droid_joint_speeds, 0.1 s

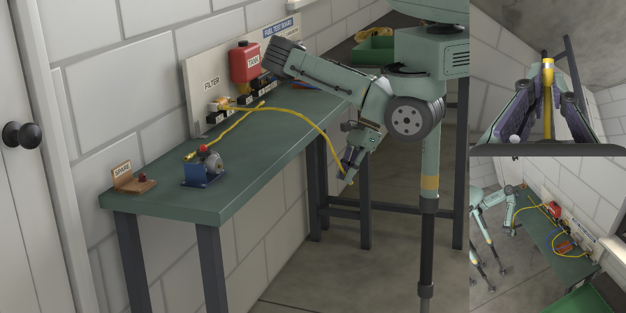R joints 44 110 111 130 -97 -94 1, 267 -313 676, 52 15 -84, -18 98 7, 12. Torso joints 523. Base. Camera 865 1191 1361, -17 -92 -35, -97 22 -9

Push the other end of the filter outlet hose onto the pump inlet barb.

[-0.51, -0.06, -0.82, -0.07, -0.02, 0.12, -0.15, 1.00, 0.015, 0.000, 0.000, 0.00]
